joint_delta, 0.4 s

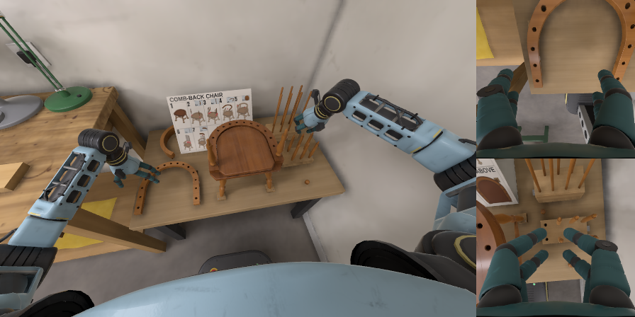R joints 60 66 -62 101 64 -72 127, 564 -342 264, 43 -2 -90, -5 -100 0, 22, tips 19 -20 131, 19 19 131, -19 19 131, -19 -19 131. L joints 26 44 -23 94 50 -101 110, 474 332 160, 0 0 -100, 0 -100 0, 112, tips 19 66 131, 19 -66 131, -19 -66 131, -19 66 131. Torso joints 626. Base. Head -8 54. Camera 125 -11 716, 58 -8 -81, -14 -99 0

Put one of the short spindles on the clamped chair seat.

R423467474414446614487501t500501500i500501500m500501500r500499500 B500500500
